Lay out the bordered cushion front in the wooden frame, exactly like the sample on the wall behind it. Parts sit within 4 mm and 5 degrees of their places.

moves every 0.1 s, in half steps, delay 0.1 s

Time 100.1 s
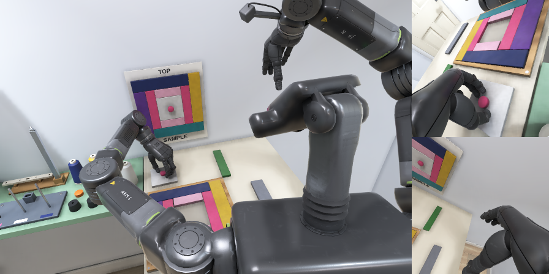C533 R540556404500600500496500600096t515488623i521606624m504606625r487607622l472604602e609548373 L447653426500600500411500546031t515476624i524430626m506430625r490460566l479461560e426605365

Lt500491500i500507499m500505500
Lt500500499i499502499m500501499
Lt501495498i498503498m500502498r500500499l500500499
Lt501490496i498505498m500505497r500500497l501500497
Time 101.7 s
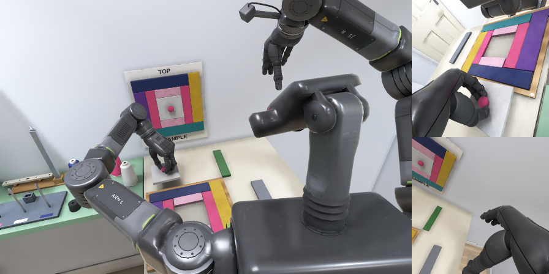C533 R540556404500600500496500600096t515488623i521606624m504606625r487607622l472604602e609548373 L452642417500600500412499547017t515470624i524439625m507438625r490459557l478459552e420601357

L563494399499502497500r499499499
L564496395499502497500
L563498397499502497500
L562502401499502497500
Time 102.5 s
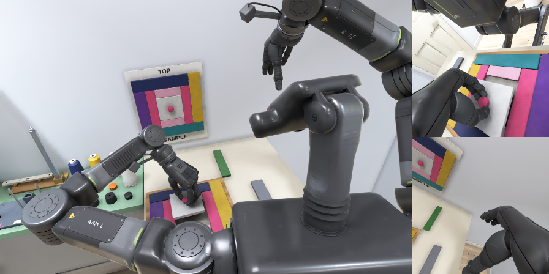C533 R540556404500600500496500600096t515488623i521606624m504606625r487607622l472604602e609548373 L475643379501600500413501549017t515470624i524439625m507438625r490458556l478459551e409603335

L508510488
hold
hold
hold
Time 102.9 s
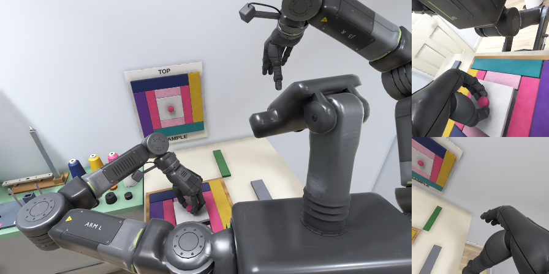C533 R540556405501600500496500600096t515488623i521606624m504606625r487607622l472604602e609548373 L478646375502600499413502549017t515470624i524439625m507438625r490458556l478459551e408603333

L503502499498502499500
L503506499497504501500
L503510499497504501500
L501508498
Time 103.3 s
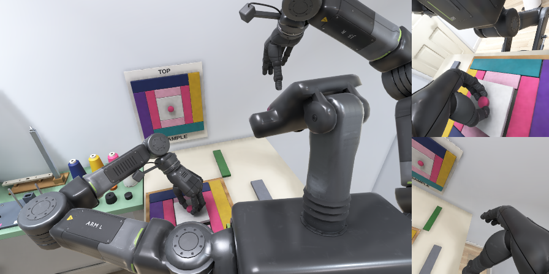C533 R540556404500600500496500600096t515488623i521606624m504606625r487607622l472604602e609548373 L478647375502600498414503550017t515470624i524439625m507438625r490458556l478459551e408603333

L499508497
L498506499
L501508498501500503500
L503508499503500503500
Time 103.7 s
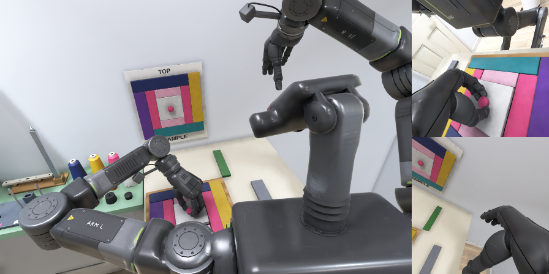C533 R540556404500600500496500600096t515488623i521606624m504606625r487607622l472604602e609548373 L477649375502600498414503551017t515470624i524439625m507438625r490458556l478459551e408604334

L505508498504500506500
L505508498
L504504495501500503500
hold
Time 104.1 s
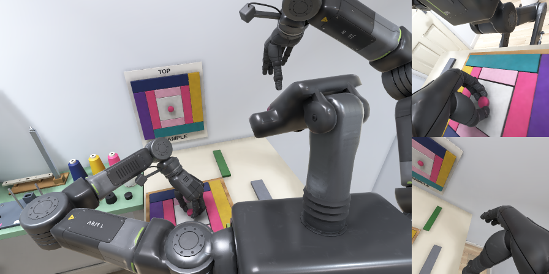C533 R540556404500600500496500600096t515488623i521606624m504606625r487607622l472604602e609548373 L478651375499600500414499551017t515470624i524439625m507438625r490458556l478459551e409604334

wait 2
Lt501495499i500502500m500502500
L503496499t501500500i500501500m500501500
L503494499t500501500i500499500m500499500
L503490499t500502500i500498500m500498500
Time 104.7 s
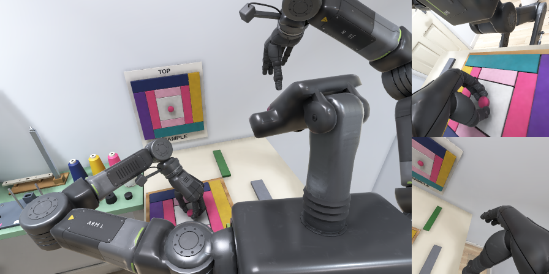C533 R540556405500600500496500600096t515488623i521606624m504606625r487607622l472604602e609548373 L478651375499600500414499551018t516471624i524438626m507438625r490458556l478459551e408604334

L500464500t500502500i500497500m500497500
L491436501t500502500i500497500m500497500
L466420505t500506500i500491500m500492500r500500503l500500502
L440420509r500501504l500501503
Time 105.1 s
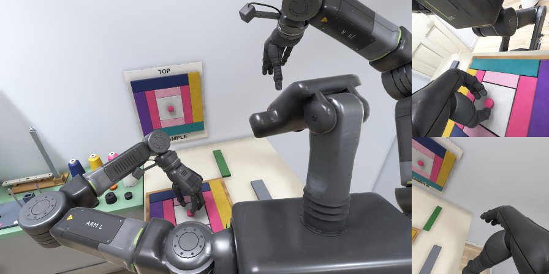C533 R540556405500600500496500600096t515488623i521606624m504606625r487607622l472604602e609548373 L476643375499600500414499551024t515474624i524435626m507434625r490458556l478459551e409603334

L419422514r501503505l501502506
L413426514500500500500i499498500r500501505l500501503
L407426517r500500504
L413430514500500500500r500499503l500500502
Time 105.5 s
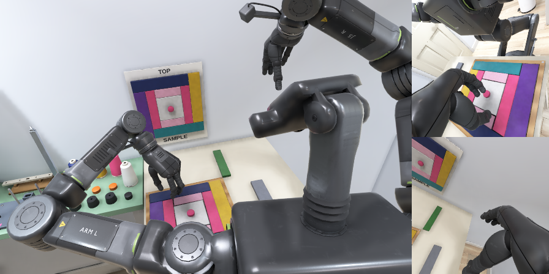C533 R540556404500600500496500600096t515488623i521606624m504606625r487607622l472604602e609548373 L460628378500600500414500550036t515478624i524428626m507428625r490460563l478460556e408601330

L426440512r500500502e501482504
L442452509500500500500r500500502e499476502
L468470506l500500502e501482503
Le501492503
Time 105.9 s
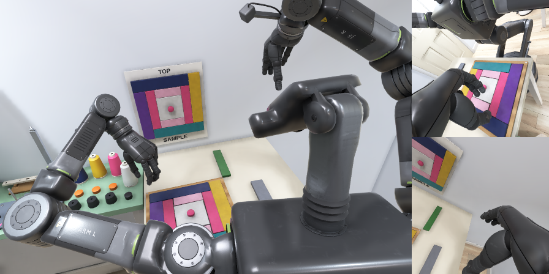C533 R540557405500600500496500600096t515488623i521606624m504606625r487607622l472604602e609548373 L445617381501600500413501550036t515479624i523428626m507428625r490460565l478460558e408598329

L501498498l501500501
hold
hold
hold
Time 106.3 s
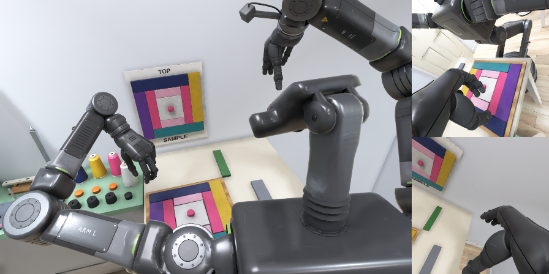C533 R540556404500600500496500600096t515488623i521606624m504606625r487607622l472604602e609548373 L445616381500600500414500550036t515479624i523428626m507428625r490459566l479460559e408597329

hold
hold
hold
hold
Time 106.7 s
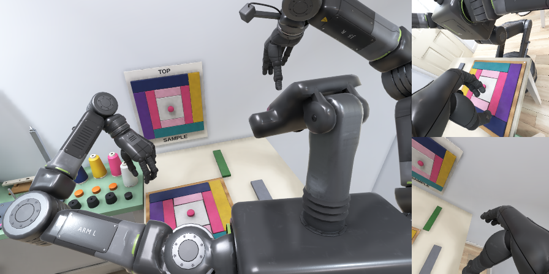C533 R540556405500600500496500600096t515488623i521606624m504606625r487607622l472604602e609548373 L445616381500600500414500550036t515479624i523428626m507428625r490459566l479460559e408597329

hold
hold
hold
hold
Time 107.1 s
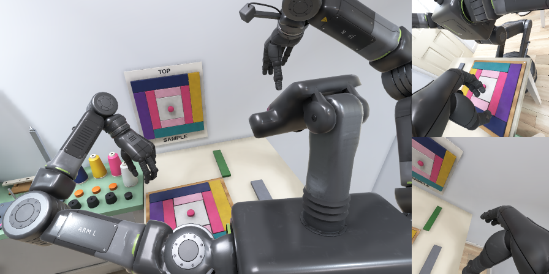C533 R540556405500600500496500600096t515488623i521606624m504606625r487607622l472604602e609548373 L445616381500600500414500550036t515479624i523428626m507428625r490459566l479460559e408597329

done
